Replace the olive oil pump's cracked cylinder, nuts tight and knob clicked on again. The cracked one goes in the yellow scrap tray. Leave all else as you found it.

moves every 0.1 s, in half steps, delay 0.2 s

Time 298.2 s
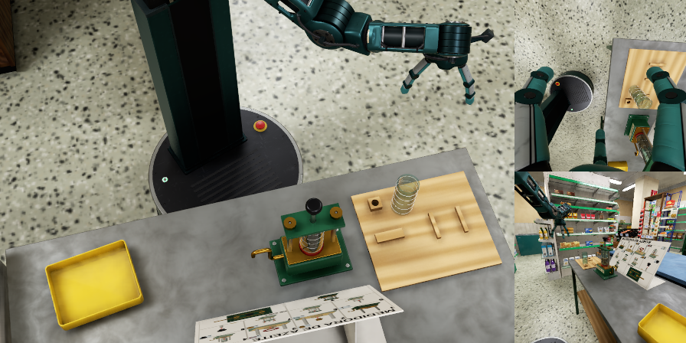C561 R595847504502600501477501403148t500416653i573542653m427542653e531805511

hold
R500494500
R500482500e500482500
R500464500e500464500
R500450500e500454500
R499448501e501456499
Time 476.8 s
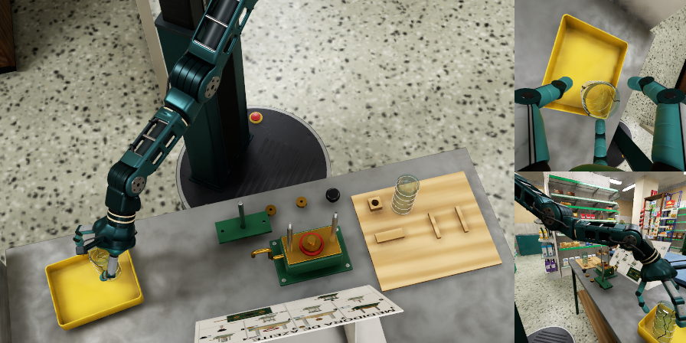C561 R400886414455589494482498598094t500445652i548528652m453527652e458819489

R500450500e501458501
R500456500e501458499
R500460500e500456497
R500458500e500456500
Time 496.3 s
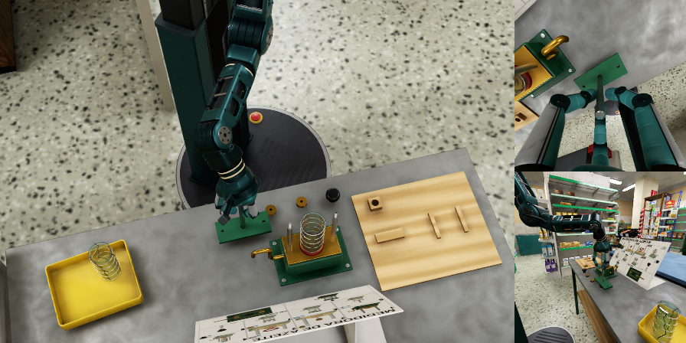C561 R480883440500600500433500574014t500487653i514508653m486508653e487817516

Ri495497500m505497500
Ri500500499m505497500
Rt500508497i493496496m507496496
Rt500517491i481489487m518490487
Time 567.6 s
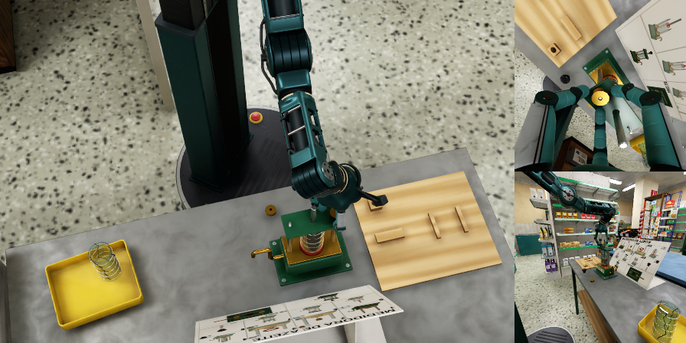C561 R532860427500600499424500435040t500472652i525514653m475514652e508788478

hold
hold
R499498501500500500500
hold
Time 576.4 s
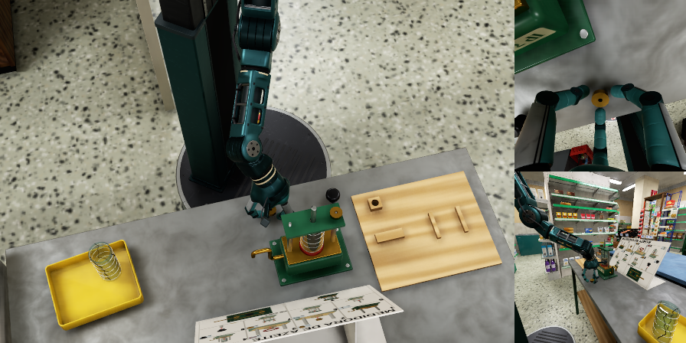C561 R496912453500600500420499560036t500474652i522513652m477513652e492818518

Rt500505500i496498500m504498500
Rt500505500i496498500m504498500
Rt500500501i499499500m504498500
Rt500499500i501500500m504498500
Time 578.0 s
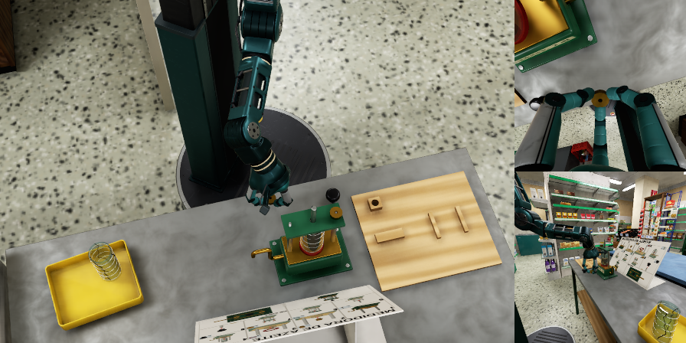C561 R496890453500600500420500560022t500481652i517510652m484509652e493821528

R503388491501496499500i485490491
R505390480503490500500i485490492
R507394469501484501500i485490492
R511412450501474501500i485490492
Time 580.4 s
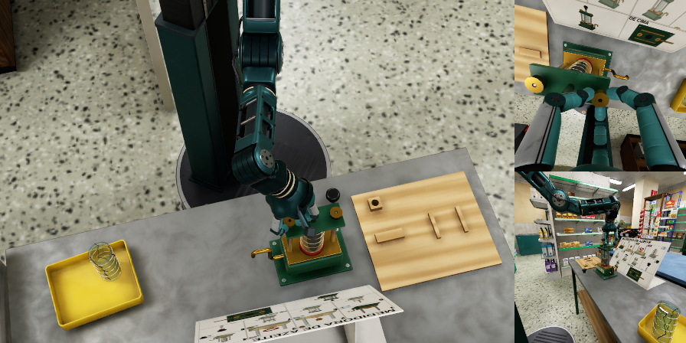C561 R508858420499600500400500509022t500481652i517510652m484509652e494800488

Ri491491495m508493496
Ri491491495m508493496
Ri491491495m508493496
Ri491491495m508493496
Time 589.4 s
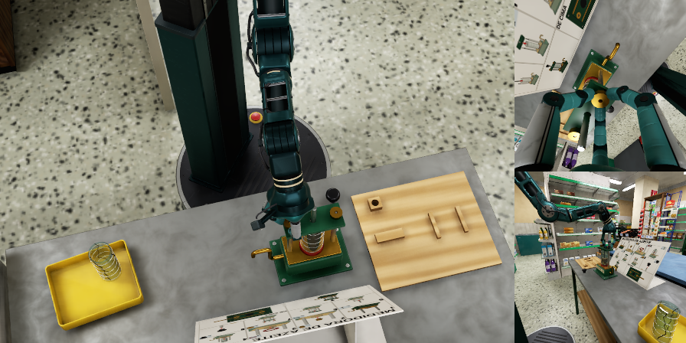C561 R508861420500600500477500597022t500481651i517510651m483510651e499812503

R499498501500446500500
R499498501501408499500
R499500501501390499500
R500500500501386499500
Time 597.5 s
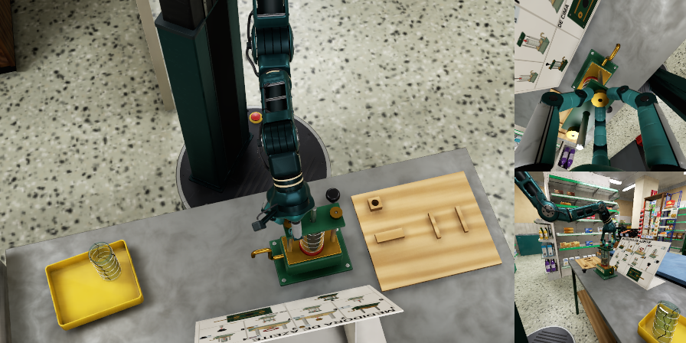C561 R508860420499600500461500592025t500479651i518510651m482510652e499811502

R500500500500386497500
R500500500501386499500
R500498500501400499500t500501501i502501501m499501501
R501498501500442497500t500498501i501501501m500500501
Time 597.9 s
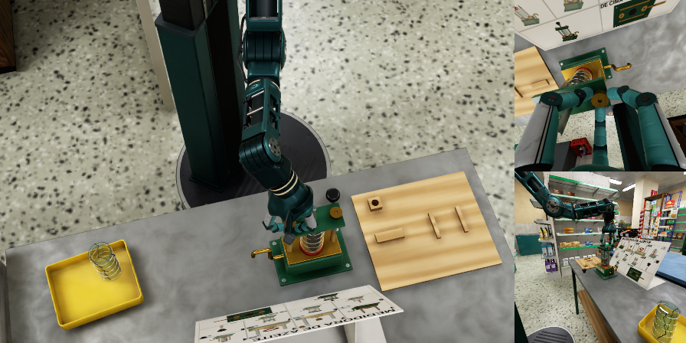C561 R508860420499600500406499535025t500479651i518510651m482511652e495804493

Rt500504498i493496497m507496497
Rt500511495i485492493m515491492
R500500500501512501500t500512495i484491492m516491491
R500498500501552501500t500509497i488493494m513493494
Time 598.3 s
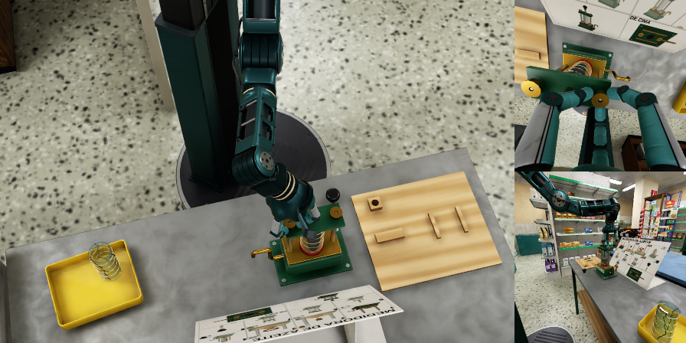C561 R508860420500600499401500510023t500480651i517510651m483510651e494801488

R499498501500592500500i488493494
R499498501500612500500t500509496i487493494m514492493
R500500503500616500500t500511495i486492492m516491491
R500500503499614501500t500512494i484491491m517490490
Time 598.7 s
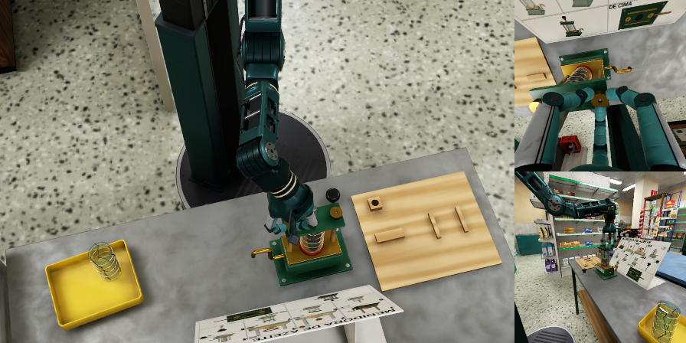C561 R508860420500600501421499561022t500481651i516509651m483510652e495807496

R501498501497600500500t500508497i489494495m512493494
R501498501499558501500t500502499i498499499m503498499
R501500501499504501500t500499500i501500500m499500500
R501500501501448501500t500498500i501501500m499501500
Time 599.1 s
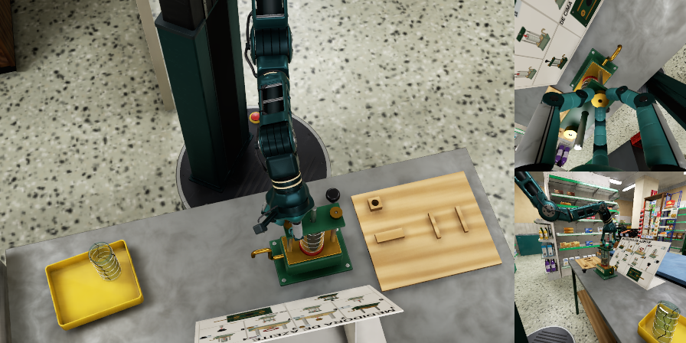C561 R508860420500600500473500596022t500481651i516509651m483510652e499811502

R499500501501408501500t500499500
R499500499500390500500
R499500499500386497500
R500500500501386499500
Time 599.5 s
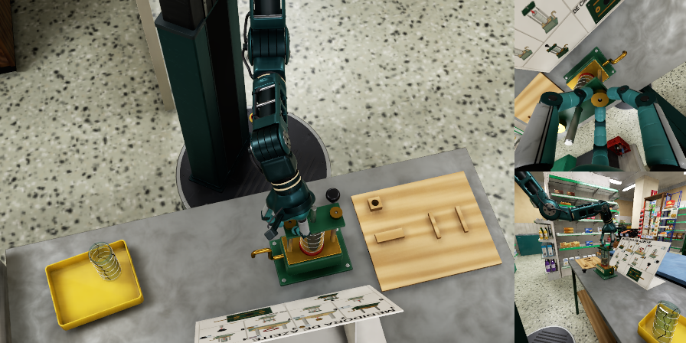C561 R508860420499600500429499570026t500478652i518510652m482511652e496809498

R501498499500400500500t500498501i501501501m502499501
R501498499499442499500t500502500i496498499m504498499
Rt500508497i489494495m512493494
Rt500514494i482490490m519489489
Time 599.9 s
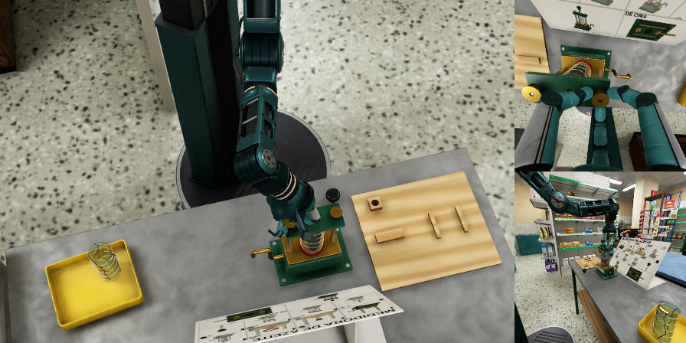C561 R508860420499600500401499511027t500478652i518511652m481511653e494801488

R500500500500512500500m517490490
R500498500501554501500t500506497i489494494m511493494
R500498500501594501500
R500498500500612500500t500507496i489493494m512493493
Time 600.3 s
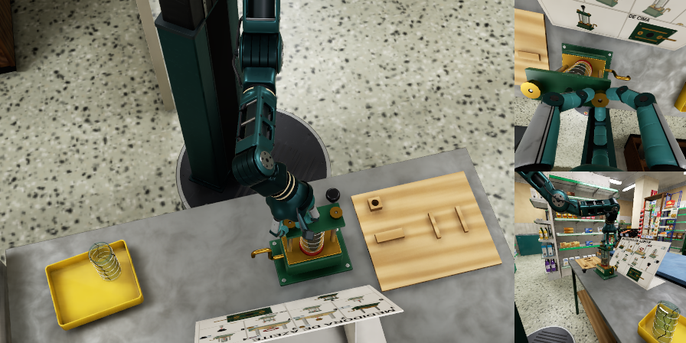C561 R508860420500600500402500517022t500481651i516509651m483510652e494801489

R500498500497614500500t500509496i487492493m514492492
R500498500497614500500t500511495i485491492m516491491
R500498500499600499500t500507497i490494495m511494494
R501498499500558500500t500502499i498499499m503499499
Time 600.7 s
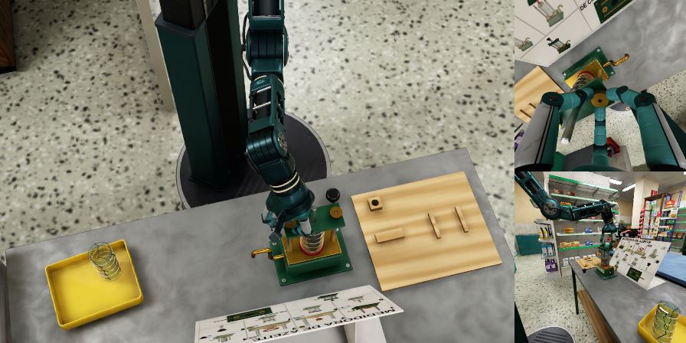C561 R508860420500600501452499588022t500481651i516509651m483510651e498810501

R500498500499504501500t500499500i501500500m499500500
R500498500500448500500
R499500501500408500500
R500500500500390500500
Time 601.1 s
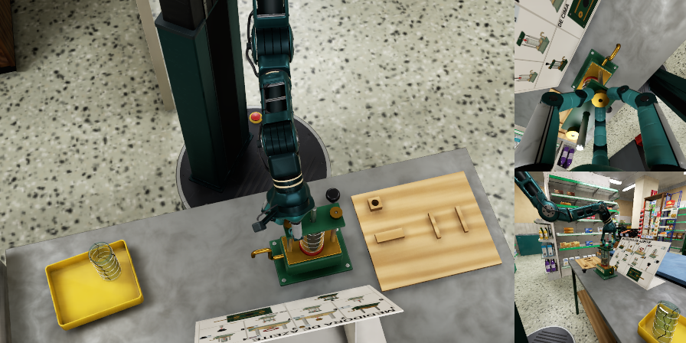C561 R508860420500600500468500595025t500480651i518510652m482510652e499811502

R500502500500386500500
R500500500501386499500
R500498500501400499500t500498501i501501501
R500498500501442499500t500503499i494496497m507496497
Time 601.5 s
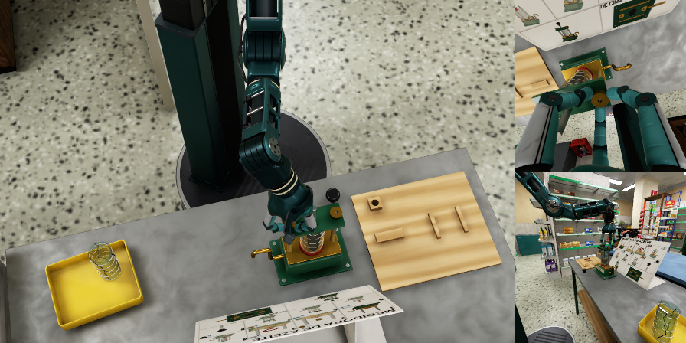C561 R508860420499600500411499545025t500479651i518510651m482511652e495807496

Rt500509496i486492493m514492493
R500500500500496500500t500510496m514492493
R500500500500512500500t500507497i490494495m511493494
R500500500500554500500
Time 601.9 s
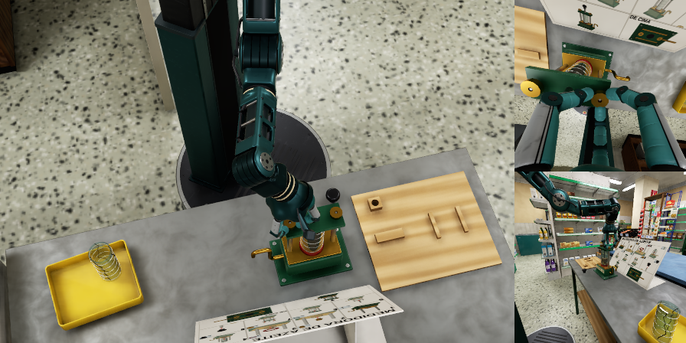C561 R508860420500600500401500510022t500480651i516509651m483510651e494800488

R499500501500594500500
R500500503500612500500m512493494
R501500501500614500500t500509497i488493494m514492493
R501500501500614500500t500510496i486492493m516491492
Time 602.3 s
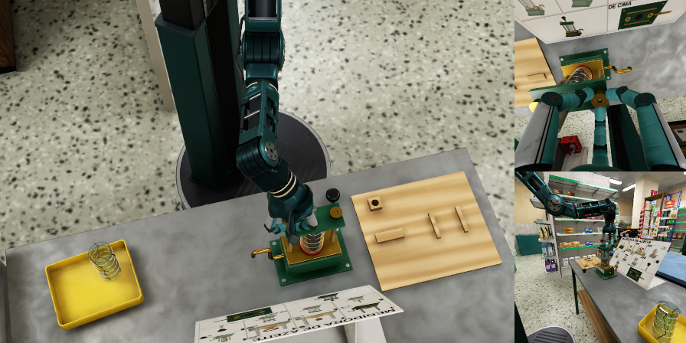C561 R508860420500600500415500553022t500480651i516509651m483510651e495805494

R501498501499600501500t500507497i491495495m511494495
R501500501499556501500t500501499i498499499m503499499
R501500501499504501500t500499500i501500500m499500500
R501500501500448500500
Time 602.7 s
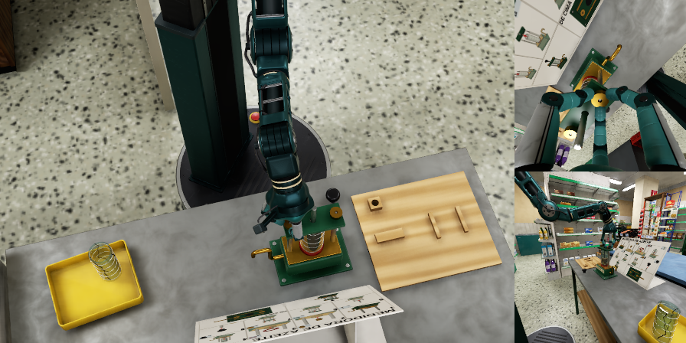C561 R508860420500600500475500597022t500480651i517510651m483510652e499811502

R500500500501408501500
R499500499500390500500
R499500499500386500500i498499499m501499499
R500500500500386500500
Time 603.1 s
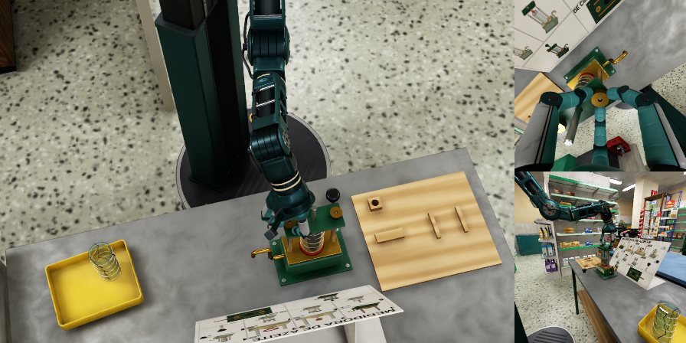C561 R508860420499600501428499570025t500479651i518510651m482510652e496808498

R501500499500400497500t500497501i502501501m499501501
R501498499500442497500t500502500i497498499m504498499
R500498500t500508497i489494495m512493495
Rt500514494i482490491m519489490
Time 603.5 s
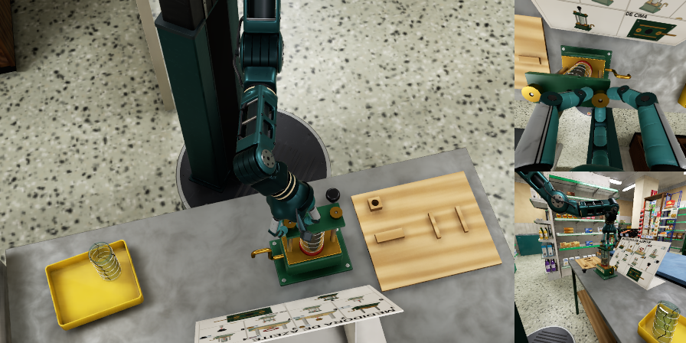C561 R508860420500600500401500513027t500478652i518511652m481511652e494802490

R500500500500512500500t500511495i484491491m517490490
R500498500500554500500t500508496i487492493m514492492
R500498500501594501500t500509496
R500498500500612500500i486492493m515491492
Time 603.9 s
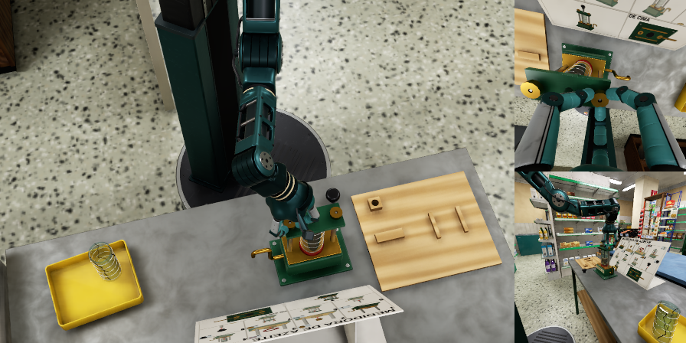C561 R508861420500600500401500517021t500481651i516509651m484509651e494801489

R500498500499614501500t500511495i485491492m516491491
R501498501499614501500
R501498499497600500500
R501498499497560500500
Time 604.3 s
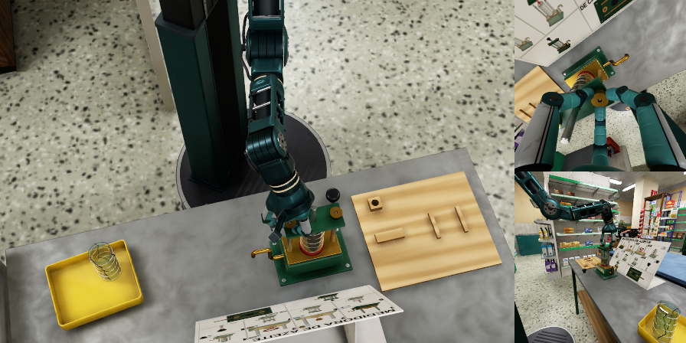C561 R508861420499600501452499588021t500481651i516509651m484509651e498810501

hold
R501498499500502500500
hold
Rt500507497i490494495m511494495
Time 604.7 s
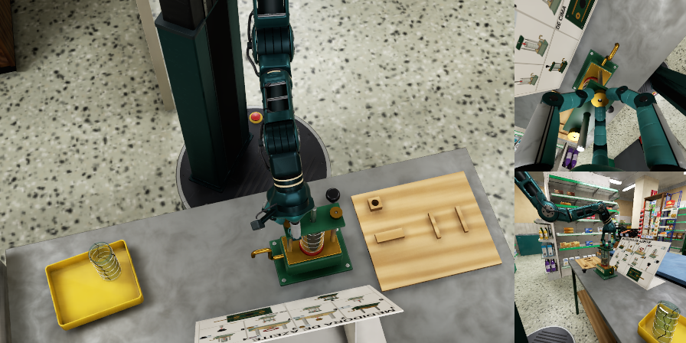C561 R508861420500600500477500597021t500481651i516509651m484509651e500811503

R501498499500498500500t500502499i497499499m503498499
R500498500500484500500t500499500i501500500m499500500
R500500500503444500500
R500500500503408500500
R499500499500390500500
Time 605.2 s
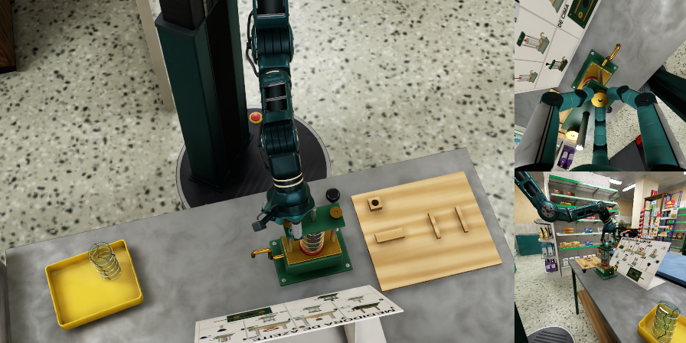C561 R508860420499600500461499592025t500479651i518510652m482510652e499811502

R500500500499386499500
R500500500501386499500
R500500500501400499500t500501501i502501501m499500500
R500500500501442499500t500498501i500500501m501500500
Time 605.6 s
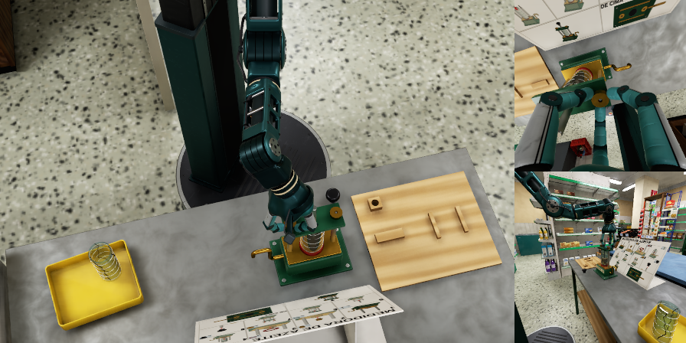C561 R508860420499600500406499535025t500479651i518510651m482511652e495804493

Rt500503499i493496497m508495497
R499498501501498499500t500508496i487492493m513492493
R500498500500512500500t500505498i492495496m509495496
R500498500500554500500
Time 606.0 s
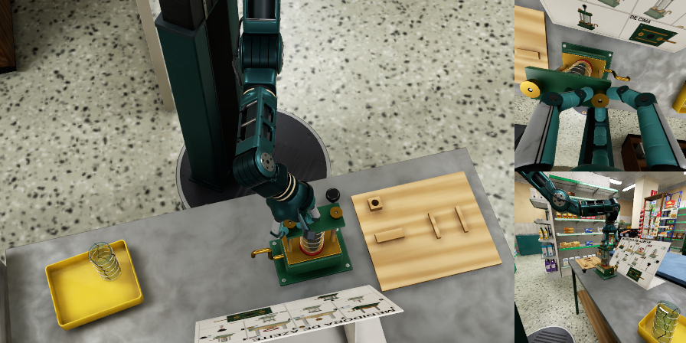C561 R508861420499600500401499510024t500479651i517510651m483510652e494800488

R500498500500594500500t500506498i491495496m510494496
R500498503500612500500t500508497i490494495m512493494
R501498501499614501500t500509496i488493494m514492493
R501498501499614501500t500511495i486492492m516491491
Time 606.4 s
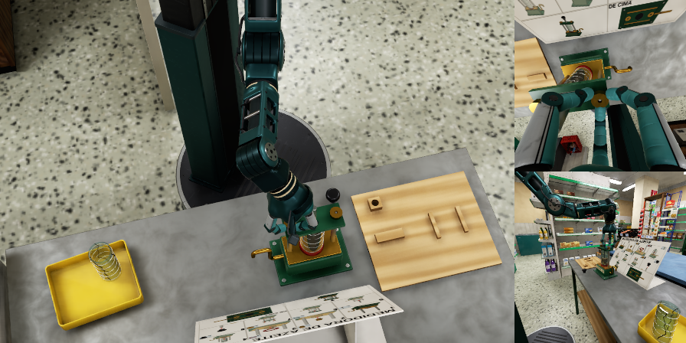C561 R508861420500600501421499562022t500480651i516509651m483510652e495807496

R501498501497600500500t500507497i490494495m511494494
R501498501497558500500t500501500i498499499m503499499
R501498501499504501500t500499500i501500500m499500500
R501500501501448501500t500498500
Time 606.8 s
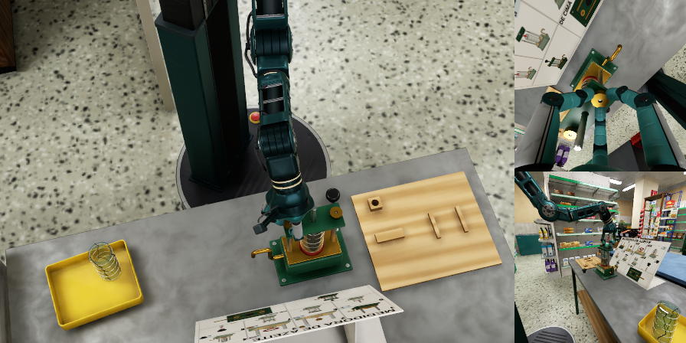C561 R508861420500600500474500596022t500481651i516509651m483510652e499811502

R500500500501408501500
R499500499500390500500
R499500499500386500500
R500500500501384499500t500501500
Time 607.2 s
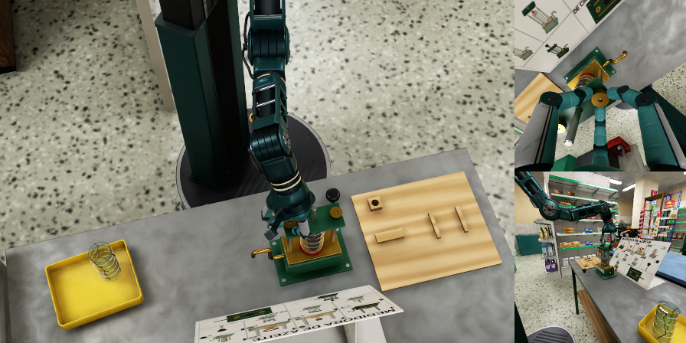C561 R508861420499600500429499570026t500478651i518510652m482510652e496809498

R501498499501400499500t500498501i502501501m502499501
R500498500500442497500t500502500i496498499m504497499
Rt500507497i489494495m512493494
Rt500514494i482490490m519489489
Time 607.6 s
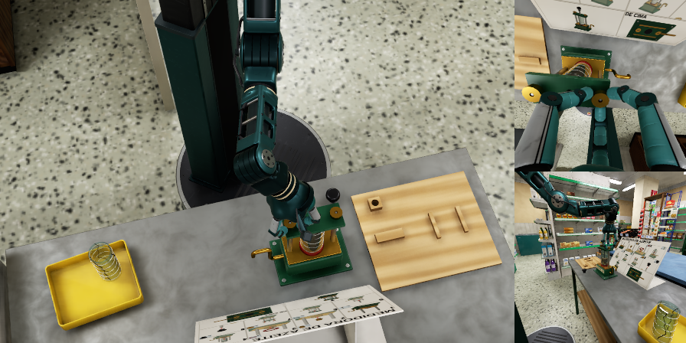C561 R508860420500600500401500511027t500478652i518511652m481511653e494801488

R500500500501512501500t500511495i484491491m517490490
R501498499501554501500t500506498i489494495m511493494
R500498500500594500500i489494495m512493494
R500498500499612501500t500507497i489493494m513493493
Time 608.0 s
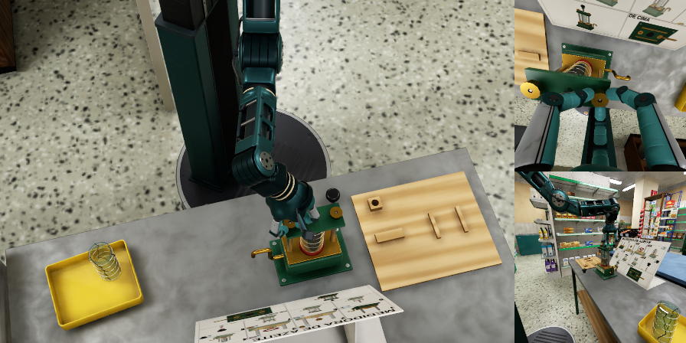C561 R508861420499600501403499526022t500481651i516509651m483510652e494803491

R500498500499614501500t500509496i487492493m515492492
R501500501500614500500t500511495i485491492m516491491
R501498499499600499500t500507497i490494495m511494494
R501498499497558500500t500501499i498499499m503499499
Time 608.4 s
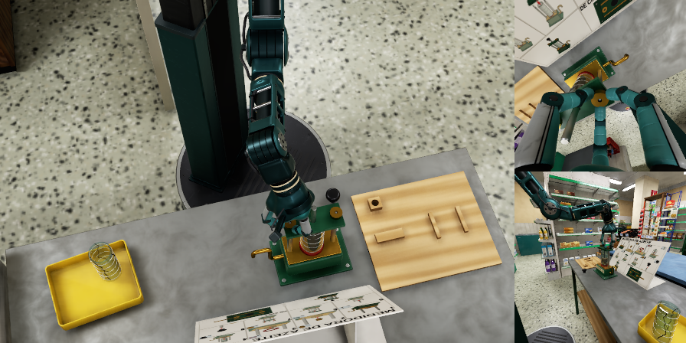C561 R508861420500600501452499588022t500481651i516509651m483510652e498810501

R501498499499504501500t500499500i501500500m499500500
R500500500501448501500t500498500
R500500500503408500500t500499500
R500500500501390499500
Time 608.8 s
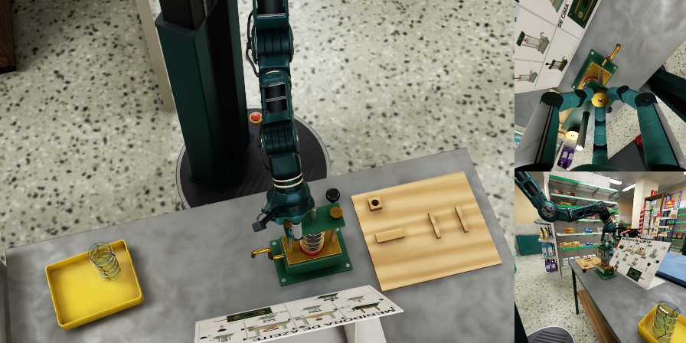C561 R508860420499600500461499592025t500479651i518510652m482510652e499811502

R500500500500386497500
R500500500499384499500
R500500500499400499500t500501502i502501501m499500501
R500500500501442499500t500502502
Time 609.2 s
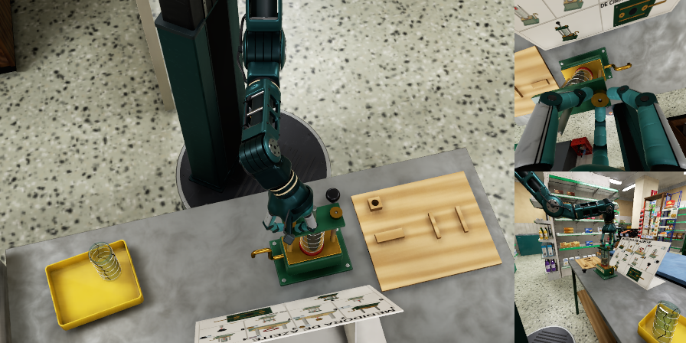C561 R508860420499600500406499535026t500478651i518510652m482511652e494804493

R500500500t500503501
Rt500503498i495497498m506497497
R500500503500512500500t500508495i488493494m513492493
R499500501500554500500t500513493i482489490m519489489
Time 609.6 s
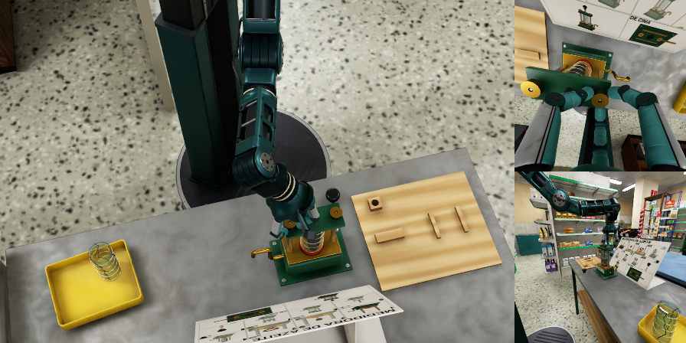C561 R508860420500600500401500510026t500480653i519511652m481511653e494800488

R499498501500594500500t500512494i484491492m517490491
R499498501500612500500i486492493
R500498503500614500500t500512494i485491492
R500498503499614501500m517490491
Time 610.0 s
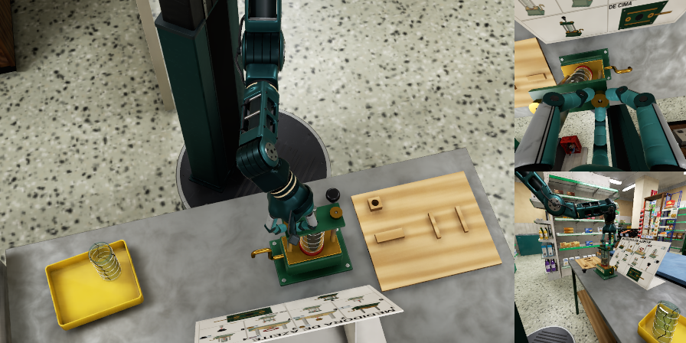C561 R508861420500600501421499561021t500481651i516509651m483510652e495807497

R501498501499600501500t500508496i490494495m511493494
R501498501497558500500t500502499i498499499m503498499
R501498501497506500500t500499500i501500500m499500500
R501498501500450500500t500498500m499501500
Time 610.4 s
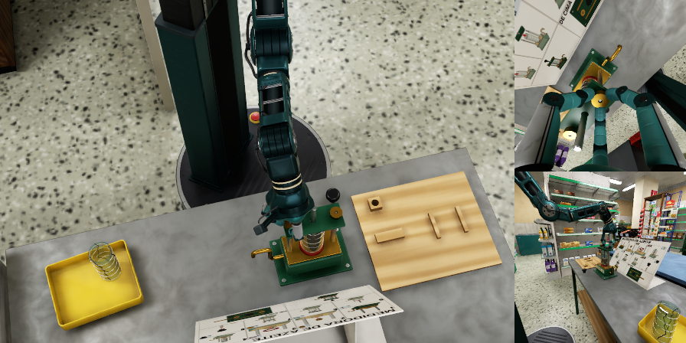C561 R508861420500600500475500597022t500481651i516509651m483510652e499811502

R501500501501408501500
R500500500500390500500
R499500499500386500500t500501500
R500498497500386500500
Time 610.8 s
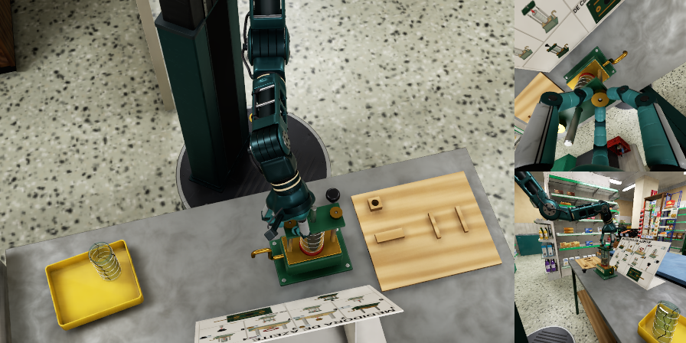C561 R508861421499600501428499570026t500478651i518510652m482511652e496809498

R501498499500400497500t500498501i502501501m502499501
R500498500500442497500t500502499i497498499m504498498
Rt500507497i489494495m512493494
Rt500514494i482490490m518490489
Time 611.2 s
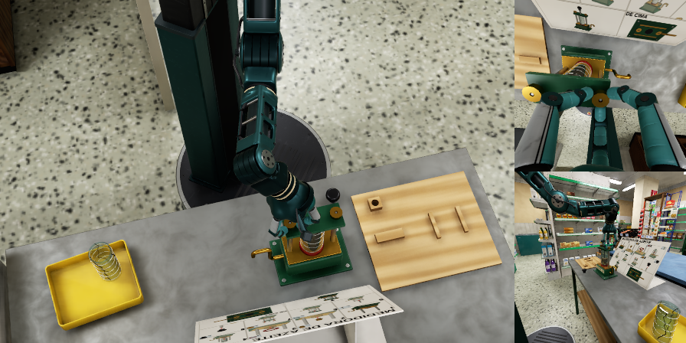C561 R508860420500600500401500511027t500478652i519511652m482511653e494801488

R501500499500512500500t500511495m517490491
R501498499500554500500t500509496i486492492m514492492
R500498500499594501500i486492492m515491492
R500498500499612501500t500510495i484491491m517490490
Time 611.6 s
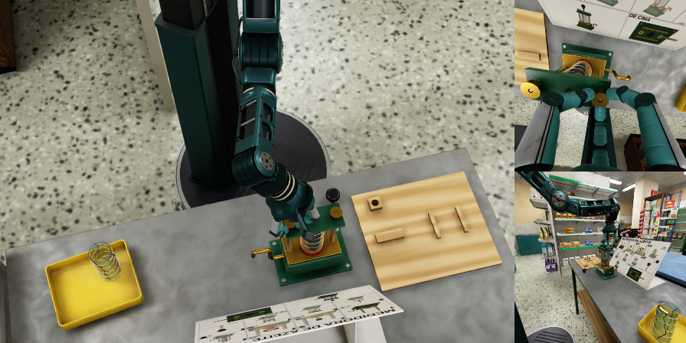C561 R508861420500600500403500525022t500481651i516509651m483510651e494803491

R500498500500614500500
R500498500500614500500t500511495m516491491
R500498500499600501500
R501498499497560500500
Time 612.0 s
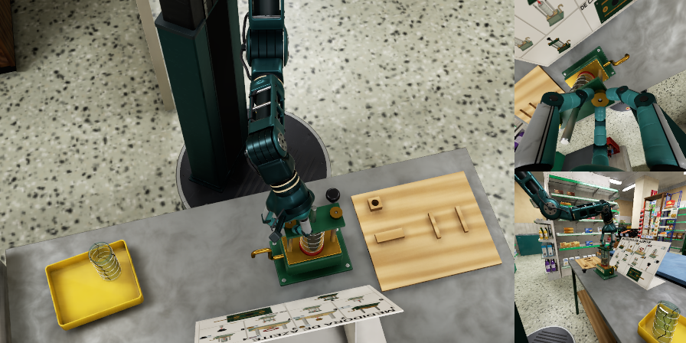C561 R508861420500600501443499582021t500481651i516509651m484509651e497809499

hold
hold
Rt500509496i486492493m515491492
R499498499501490501500t500504498i493496497m507496497
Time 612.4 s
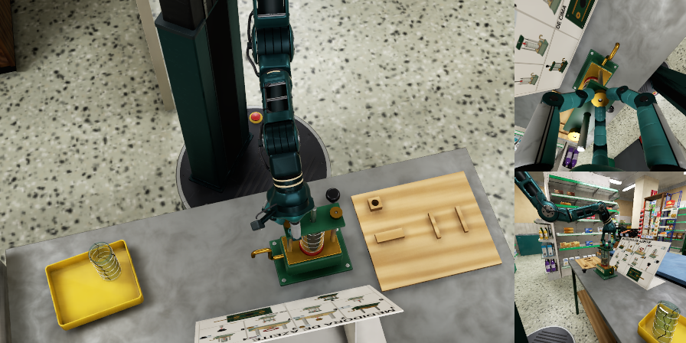C561 R508861420500600500477500597021t500481651i516509651m484510651e500811503

R500498500501452501500t500499500i501500500m499500500
R500498500500412500500
R499500499501392499500
R499500499501386499500
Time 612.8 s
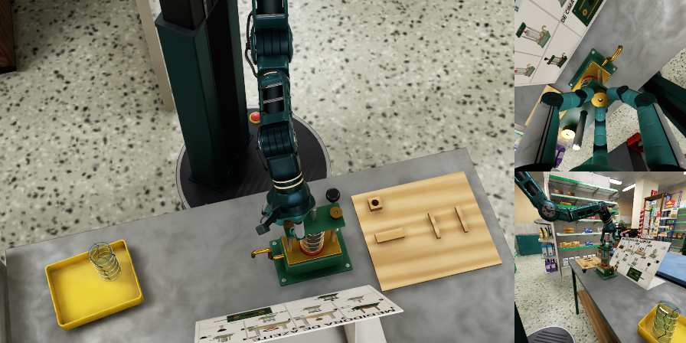C561 R508860420499600500448499585025t500480651i518511652m482510652e498810501

R500500500501386499500
R499500501500394497500t500497501i500500501m499501500
R500498500500432497500t500499501i499499500m502499499
Rt500505498i491495496m510494496
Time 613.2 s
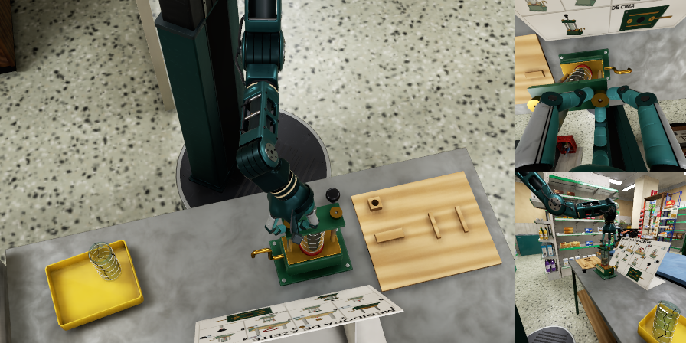C561 R508861420499600500405499530026t500479651i518510651m481511652e495805493

R500500503501496501500t500512495i485491492m516491492
R500500503501506501500t500513495i483490491m518490491
R501500501500544500500t500506498i490494495m511494495
R500500500500588500500
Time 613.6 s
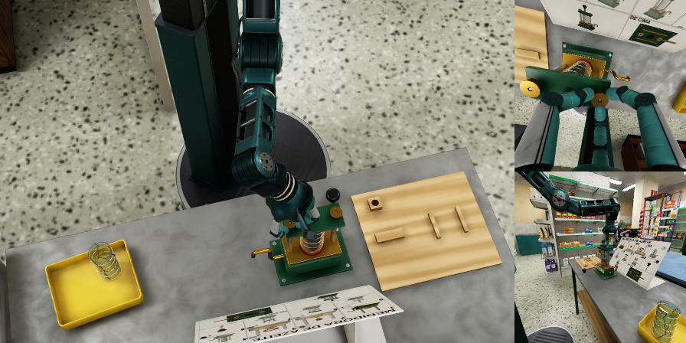C561 R508861420499600500401500511022t500481651i516509651m483510651e494800488

R500498503500610500500t500506497i489494494m512493494
R501500501500614500500t500508496i487493493m514492492
R501500501499614501500t500510495i486492492m515491491
R501500501499606501500t500508497i488493494m512493494
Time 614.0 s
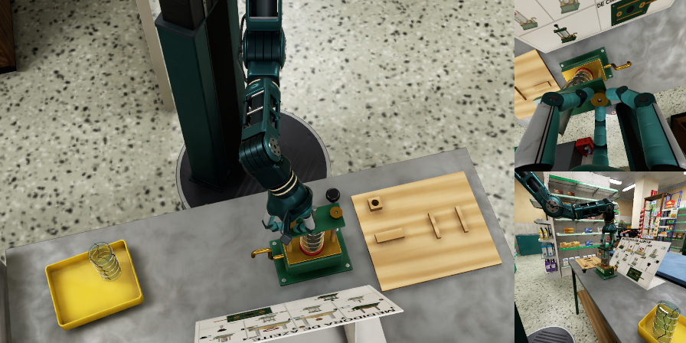C561 R508860420500600501432499573022t500480651i516509651m483510651e496809498

R503498500497568500500t500502499i496498498m504498498
R503498500499518501500t500499500i501500500m499500500
R500500500500458500500t500499500
R500500500501414501500
